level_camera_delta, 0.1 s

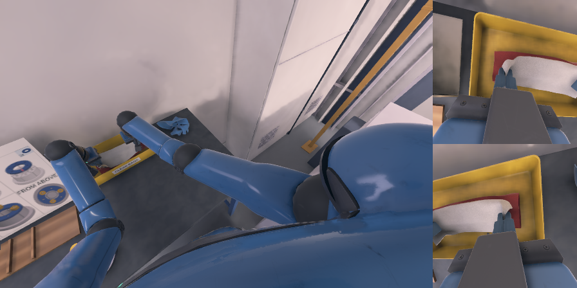R -411 647 478, -30 93 22, 77 10 63, 4. L -561 647 359, -17 93 32, 80 -6 60, 4. Base. Camera 703, 0 81 58, 100 0 0

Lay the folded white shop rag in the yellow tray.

R500506500500500500499 L500505500500500499499 B500500500
